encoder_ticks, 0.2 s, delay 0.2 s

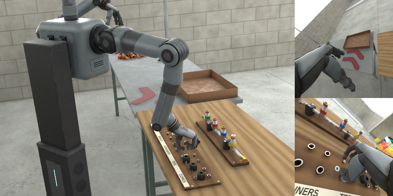R joints 6 89 -90 113 -19 -57 158, 247 -454 32, 0 -1 -100, 60 -80 1, 15, tips 17 24 108, 26 68 109, 6 44 75, -13 40 67. L joints 48 66 -19 123 63 -98 51, 560 231 531, 0 0 -100, -100 0 0, 96, tips 17 13 122, 29 -106 123, 6 -107 125, -18 -107 121. Torso joints 875. Base. Camera -1036 -1279 841, 73 59 -34, 61 -79 -7
2118,3063,1022,3338,1834,1402,3846,15,17,24,108,26,68,109,6,44,75,-13,40,67,2597,2805,1827,3450,2768,938,2631,96,17,13,122,29,-106,123,6,-107,125,-18,-107,121,875,0,0,2048

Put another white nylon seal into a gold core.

2111,3035,1021,3322,1828,1389,3849,15,17,24,108,26,68,109,6,44,75,-13,40,67,2596,2805,1827,3451,2768,938,2631,96,17,13,122,29,-106,123,6,-107,125,-18,-107,121,875,0,0,2048
